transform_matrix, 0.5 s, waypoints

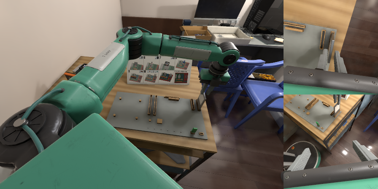R 502 -246 286, 18 66 -73, 97 -22 4, 110. L 654 82 123, -1 0 -100, 53 -85 -1, 18. Base. Head 40 47. Camera 116 50 572, 52 44 -73, 64 -77 0
right matrix: 0.137 0.974 0.181 0.502 0.714 -0.223 0.664 -0.246 0.687 0.038 -0.726 0.286; gripper: 0.110
left matrix: 0.851 0.525 -0.006 0.654 0.525 -0.851 0.003 0.082 -0.003 -0.006 -1.000 0.123; gripper: 0.018
base: 0.000 0.000 0.000
head: 0.697 0.822

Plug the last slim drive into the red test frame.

right matrix: 0.136 0.974 0.181 0.502 0.715 -0.223 0.663 -0.246 0.686 0.039 -0.727 0.286
left matrix: 0.851 0.526 -0.004 0.654 0.526 -0.851 0.003 0.082 -0.002 -0.005 -1.000 0.095
